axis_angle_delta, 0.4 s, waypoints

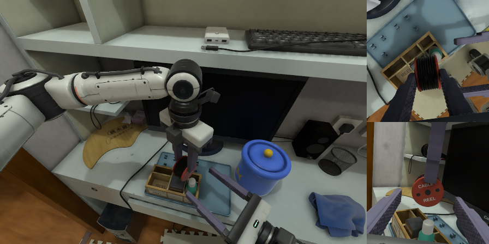R 360 17 188, 50 86 0, 86 -50 0, 93. L 396 77 222, 0 -1 -100, -50 -87 1, 41. Base. Head 14 42. Camera 151 20 607, 72 18 -67, 24 -97 0

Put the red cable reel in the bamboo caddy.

right position: -5.2 -9.1 0.0; rotation: 0.83 -0.52 0.18 0.4
left position: 0.0 1.4 -0.3; rotation: 0.07 -0.02 -1.00 8.2; gripper: 3.1
base: 0.0 0.0 0.0
head: 0.7 -0.2
